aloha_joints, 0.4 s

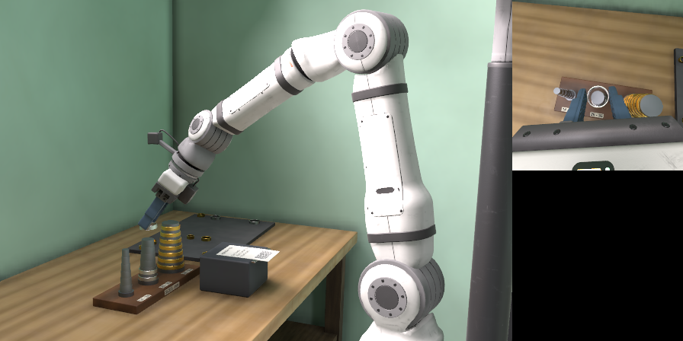R joints 14 5 118 32 29 129, 579 -66 150, 56 13 -82, 23 -97 0, 34. Torso joints 359. Base. Camera -77 1003 465, 36 -92 -17, -93 -37 2
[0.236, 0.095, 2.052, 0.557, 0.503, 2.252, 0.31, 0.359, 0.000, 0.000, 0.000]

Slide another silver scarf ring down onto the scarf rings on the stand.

[0.229, 0.163, 2.119, 0.717, 0.392, 2.079, 0.24, 0.359, 0.000, 0.000, 0.000]
